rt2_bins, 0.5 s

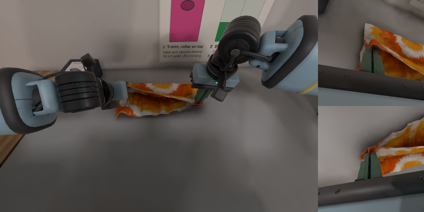R 584 -131 52, 24 14 -96, -1 99 14, 2. L 613 129 51, 76 -12 -63, -1 -98 18, 2. Base. Head 0 45. Camera 240 0 361, 71 0 -71, 0 -100 0

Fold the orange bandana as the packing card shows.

0 124 129 115 123 134 128 248 113 128 123 128 128 129 252 128 128 128 128 128
